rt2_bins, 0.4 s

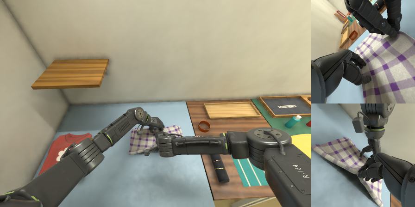R 471 23 59, 0 0 -100, 97 25 0, 0, tips 13 37 105, 17 46 106, 2 40 106, -11 39 102, -24 40 92. L 578 43 14, 8 -2 -100, -26 96 -4, 30, tips 13 -18 104, 17 -60 105, 3 -61 105, -10 -61 102, -23 -62 91. Base. Camera 135 8 706, 69 6 -72, 9 -100 0

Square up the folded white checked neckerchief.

0 128 128 124 137 92 127 255 128 128 128 128 128 128 128 128 128 128 128 128 128 128 128 128 128 136 128 128 128 158 128 128 128 128 128 128 128 128 128 128 128 128 128 128 128 128 128 128
